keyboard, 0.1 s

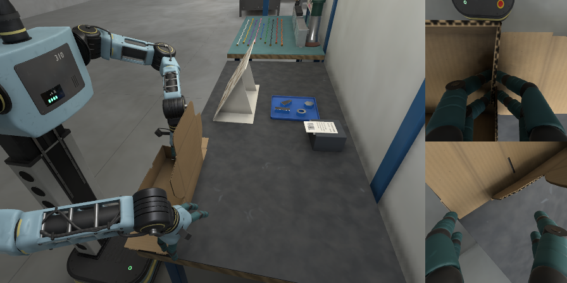R -108 575 354, 14 92 36, 62 -37 70, 112, tips 19 -66 131, 19 66 131, -19 66 131, -19 -66 131. L -151 618 699, 1 100 0, 18 0 98, 0, tips 18 3 130, 19 -10 130, -19 -6 130, -19 7 130. Base. Camera 1435, -4 62 79, 100 6 0

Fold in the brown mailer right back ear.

R> d3 f1 s4 k6 q5 l4
